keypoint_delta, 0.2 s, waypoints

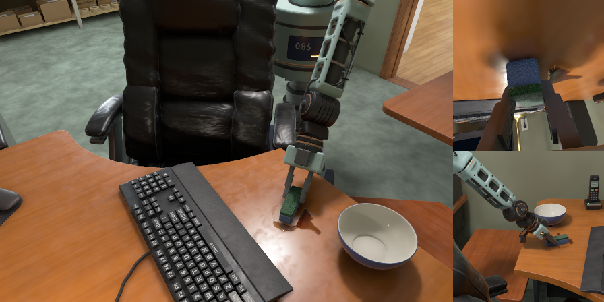R 140 609 559, -30 73 -61, 90 0 -44, 28. Camera 624, -2 63 78, 100 3 0

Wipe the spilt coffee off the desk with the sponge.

R528500486508500497491500505
